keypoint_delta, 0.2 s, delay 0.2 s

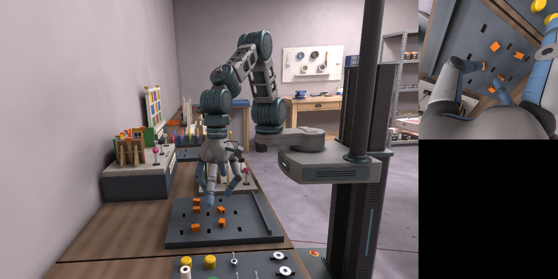R 11 320 645, -2 100 -9, -98 -1 20, 36, tips 0 -28 157, 124 0 138, 0 28 158, -124 0 138. Base. Camera 402, -1 24 97, 100 5 0

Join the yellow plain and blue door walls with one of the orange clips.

R509545457501496479493497486t500500500i499500501m500500500r500500500 B500500500
